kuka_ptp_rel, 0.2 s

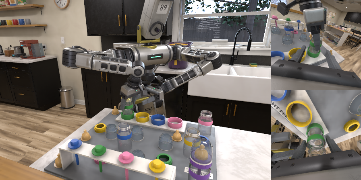R joints 118 69 -122 132 -73 94 42, 253 -281 86, -33 -10 -94, 29 -96 0, 66. L joints 89 4 -123 119 -42 -36 -55, 247 -205 94, 5 -98 -17, -100 -5 0, 68. Torso joints 452. Base. Camera 968 -669 450, -81 49 -33, 52 85 -2

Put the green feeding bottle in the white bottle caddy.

R: PTP_REL {A1 -0.23, A2 0.04, A3 -0.17, A4 -0.02, A5 -0.33, A6 -0.22, A7 -0.08}
R: GRIP(66.2)
